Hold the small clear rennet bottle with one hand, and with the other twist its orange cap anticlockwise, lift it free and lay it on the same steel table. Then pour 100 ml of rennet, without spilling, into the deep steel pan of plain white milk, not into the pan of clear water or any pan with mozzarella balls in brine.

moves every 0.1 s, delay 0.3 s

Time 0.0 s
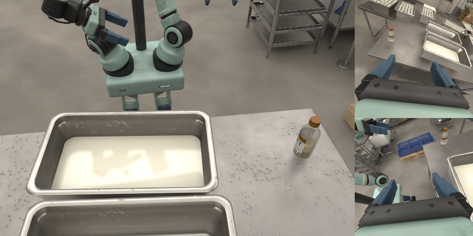C544 R456641498585550518513512402094e387623560 L538633536512548413402490480094e469628623

hold
L502501498
L506504494
L514509486499501499500
L524515476498502499500
L534522467497503499500
L541527459496503498500
L546530454496503498500
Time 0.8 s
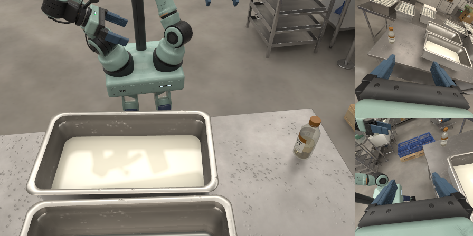C544 R455641498585550518513512402094e387623560 L539634535512548413402490480094e470628623

L548531452495503498500
L549533451495503498500
L550534451495503498500
L550534451495503497500
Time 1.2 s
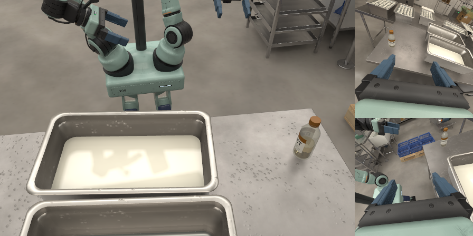C544 R455641498585550518513512402094e387623560 L552642522510544411402491485094e489621618

L550535451496503497500
L549535452495503497500
L549536452495503497500
L549536452495503497500
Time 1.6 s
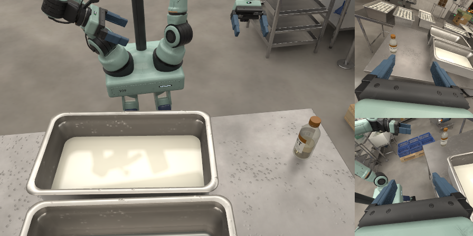C544 R456641498585550518513512402094e387623560 L567653507507540408401492489094e511619609

L549537453495503497500
L549537453495503497500
L548538454494503497500
L548538454494504497500
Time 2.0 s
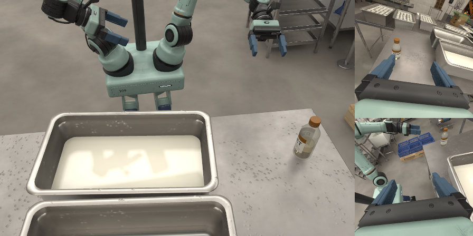C544 R456641498585550518513512402094e387623560 L582664492504535407400495493094e528622593

L548539455494504497500
L546538457494504497500
L542536461495503498500
L534529468495502498500
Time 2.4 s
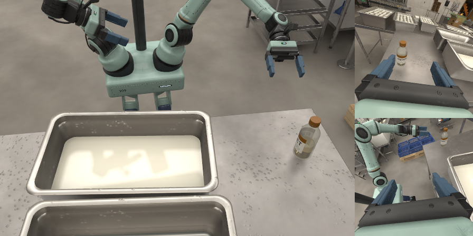C544 R455641498585550518513512402094e387623560 L595674479502531405400497497094e538629578

L525521477
L516513486497501499500
hold
hold
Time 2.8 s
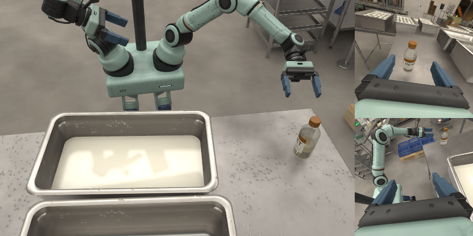C544 R456641498584551518513512402094e387623560 L609686466498526403400499502094e552646561

hold
hold
L500500499
L500503497
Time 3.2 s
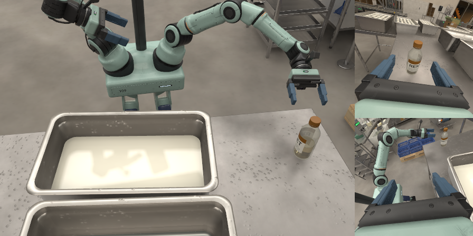C544 R456641498585550518513512402094e387623560 L612689463498524403400500502094e554650559

L499507493
L498515486
L497523478
L496532471
L495536466
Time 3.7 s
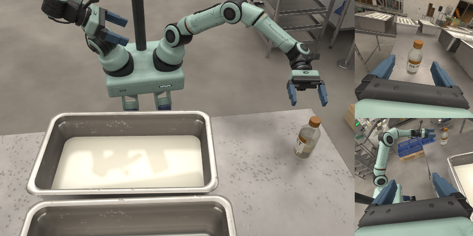C544 R455641498584550518513512402094e387623560 L612690462498524403400500502094e554651558

L495538464
L496536464
L496531466
L497525469
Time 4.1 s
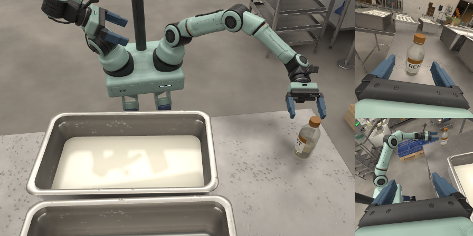C544 R456641498584551518513512402094e387623560 L610699454498524403400500502094e556656554

L498517473
L499512477
L500508483
L500505488
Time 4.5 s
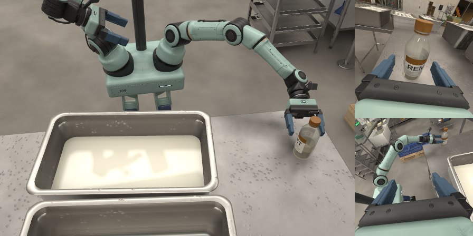C544 R456641498584551518513512402094e387623560 L609709442498524403400500502094e557670545

L500503493
hold
hold
L500500500500500500460
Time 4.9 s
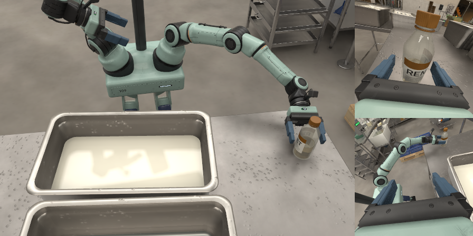C544 R456641498584551518513512402094e387623560 L609711438498524403400500502094e557674543

L500500500500500500460
L500500500500500500460
L501500500500500500487
hold
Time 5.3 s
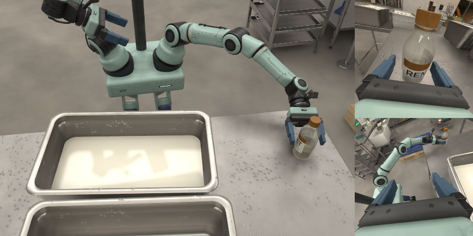C544 R456641498585550518513512402094e387623560 L609711437498524403400500502062e557675542

hold
hold
hold
hold
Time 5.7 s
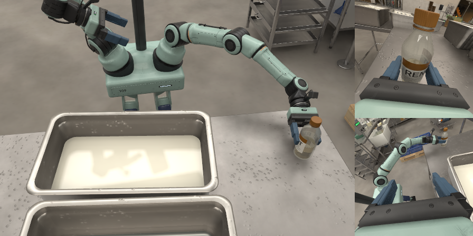C544 R456641498585550518513512402094e387623560 L609711437498524403400500502062e557676542

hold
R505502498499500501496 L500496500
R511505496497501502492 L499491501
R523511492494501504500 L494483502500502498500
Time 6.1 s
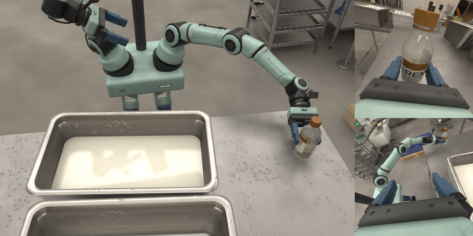C544 R456641498585550518513512402094e387623560 L609711437498524403400500502062e557676542

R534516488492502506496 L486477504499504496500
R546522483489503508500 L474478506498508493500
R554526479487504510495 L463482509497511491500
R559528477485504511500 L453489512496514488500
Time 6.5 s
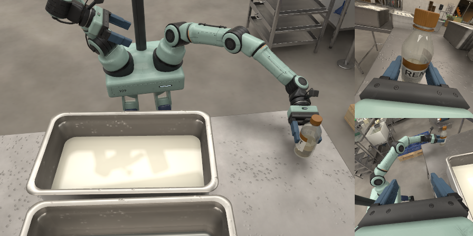C544 R461644496583554514512508401082e389623558 L608708438497524403400501504062e557672543

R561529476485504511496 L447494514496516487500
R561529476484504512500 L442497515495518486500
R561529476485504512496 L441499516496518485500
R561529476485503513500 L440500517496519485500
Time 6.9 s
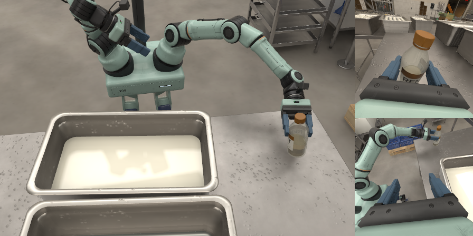C544 R478652490577564503509495400073e397623553 L596703441487521403402513516065e554662547

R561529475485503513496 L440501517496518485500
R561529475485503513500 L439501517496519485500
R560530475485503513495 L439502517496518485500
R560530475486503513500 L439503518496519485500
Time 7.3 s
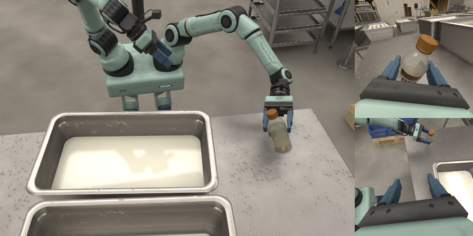C544 R496661482567573490507481402065e411623547 L578703446473520406410529532068e552654551

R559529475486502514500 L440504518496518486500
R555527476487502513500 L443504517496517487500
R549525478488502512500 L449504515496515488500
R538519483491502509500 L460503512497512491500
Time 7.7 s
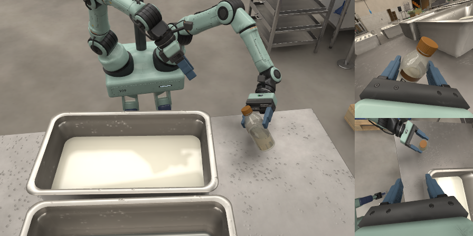C544 R515670475556580477509467406060e430627542 L559703451458521412424545547066e548648553

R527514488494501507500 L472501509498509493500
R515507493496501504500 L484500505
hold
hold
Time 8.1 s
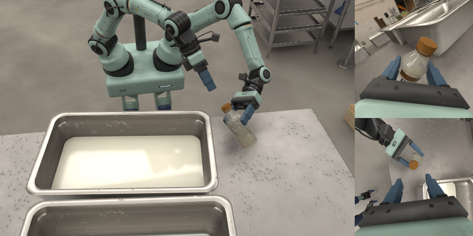C544 R527676469547583469511459409060e444634539 L546704455450523417436554554066e546645555

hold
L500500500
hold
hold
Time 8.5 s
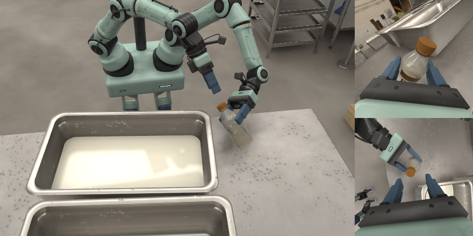C544 R530678468544583466512457410060e449637539 L543704456447524419439556556066e545644555

L501498500501500502500
L502495499503500503500
L503492498506500507500
L504488497508500510500
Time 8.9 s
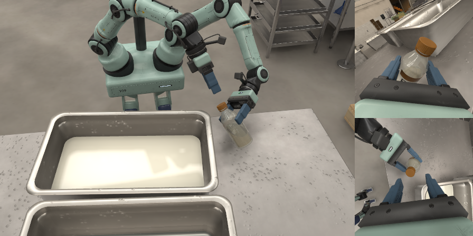C544 R530678468544583466512457410060e449637539 L543704456447524419439556556065e546644555

L505488497511499513500
L507488496513499516500
L507489496515499517500
L508491496515500518500
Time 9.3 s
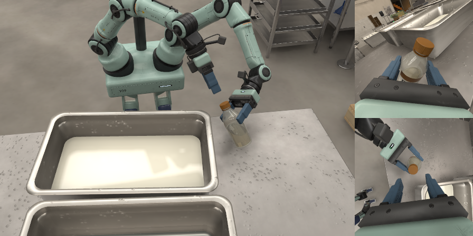C544 R530678468544583466512457410060e449637539 L544702455445526420434545560063e545644555

L507494496515500518500
L508497496515500518500
L508499496515499518500
L508500495515499518500
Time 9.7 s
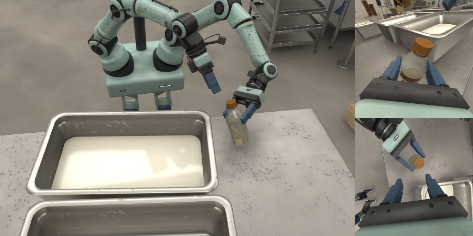C544 R530678468544583466512457410060e449637539 L546699454441527424428525565063e545645554

L507502495514499517500
L507504496513500516500
L506507497511500513500
L505508498509500510500
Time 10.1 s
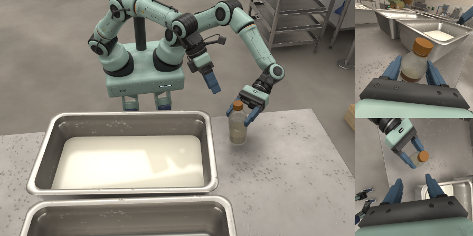C544 R530678468544583466512457410060e449637539 L549699453436528428425500567063e547649550

L503507499506500507500
L501505499
hold
L499504500501500501523
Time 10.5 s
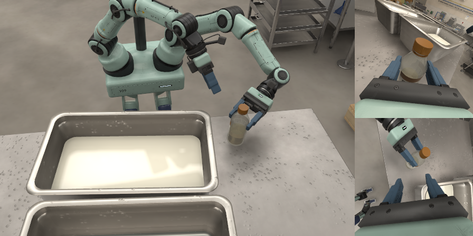C544 R530678468544583466512457410060e449637539 L551701452432527431427482565063e549654547

hold
hold
hold
hold
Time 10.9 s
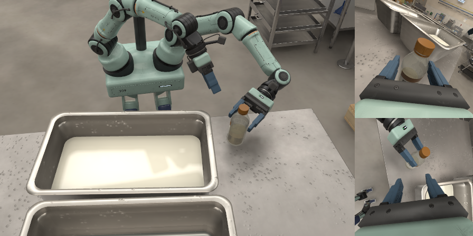C544 R530678468544583466512457410060e449637539 L551702452432527432427479565086e549656546

hold
L499502501
L498503502499500499500
L496507503496500497500
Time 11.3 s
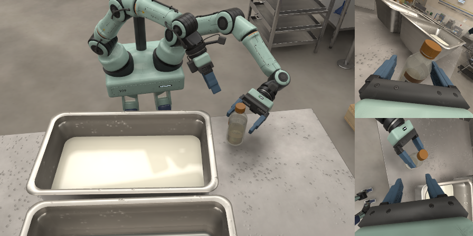C544 R530678468544583466512457410060e449637539 L551702452432526432427479565086e549656546

L495512504493500494500
L495519504490500492500
L496523503489500490500
L498523501490500491500
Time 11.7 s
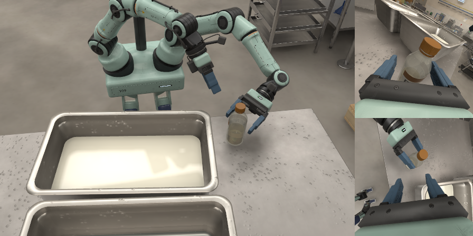C544 R530678468544583466512457410060e449637539 L550703452432526431427483566086e549655547

L499519501492500493500
L500512500495500496500
hold
L500502500499500499500
